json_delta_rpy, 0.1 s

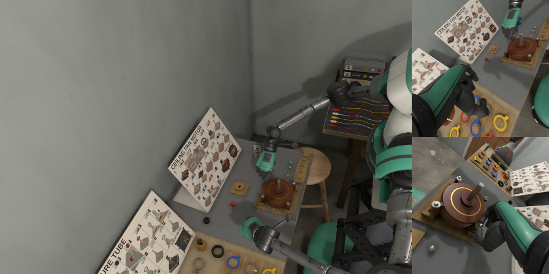R 464 -40 58, 0 0 -100, 7 100 0, 3, tips 18 33 106, 18 59 107, 6 44 73, -10 41 65, -21 39 59. L 401 320 188, -11 -14 -98, -82 58 1, 31, tips 16 -15 107, 16 -78 108, 6 -44 75, -10 -40 66, -22 -39 59. Base. Camera 238 837 1235, 37 -62 -70, -91 -39 -13

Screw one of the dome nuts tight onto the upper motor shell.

{"right": {"position": {"x": 0.3, "y": -1.0, "z": 0.1}, "rotation": {"roll": -0.4, "pitch": 0.0, "yaw": -7.9}, "grip": 0.00, "index": {"index_x": 0.9, "index_y": -1.3, "index_z": -1.9}}, "left": {"grip": 0.33}}
